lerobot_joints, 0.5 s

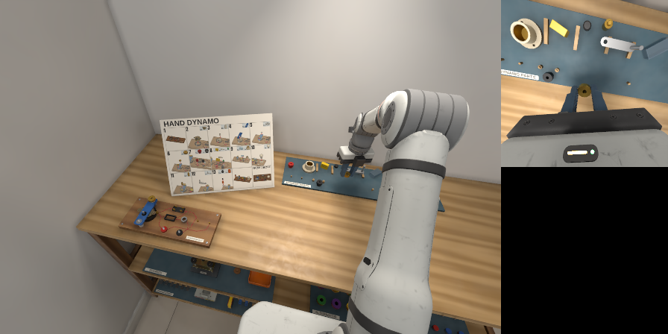R joints 5 46 84 0 51 -22, 680 -59 91, 0 0 -100, 28 -96 0, 25. Torso joints 556. Base. Camera 3 169 730, 69 16 -71, 23 -97 0
{"j1.pos": 5.4, "j2.pos": 45.6, "j3.pos": 83.6, "j4.pos": 0.0, "j5.pos": 50.9, "j6.pos": -21.9, "grip.pos": 22, "t1.pos": 556.1, "forward.pos": 0.0, "left.pos": 0.0, "turn_left.pos": 0.0}

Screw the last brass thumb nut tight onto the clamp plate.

{"j1.pos": -6.0, "j2.pos": 37.7, "j3.pos": 97.2, "j4.pos": 0.3, "j5.pos": 45.2, "j6.pos": -46.3, "grip.pos": 0, "t1.pos": 556.2, "forward.pos": 0.0, "left.pos": 0.0, "turn_left.pos": 0.0}
